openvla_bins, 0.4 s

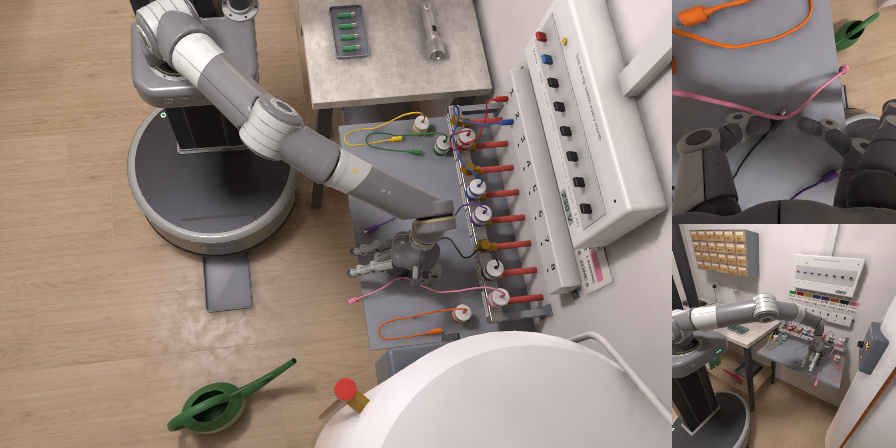R 163 127 1622, -17 52 84, -97 -22 -7, 34, tips 0 -29 158, 30 124 157, 0 27 160, -30 124 157. Base. Camera 1597, 6 -31 -95

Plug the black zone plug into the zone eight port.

131 125 130 75 111 125 56 128 128 128 128 128 128 128 128 128 128 128 128 128 128 128
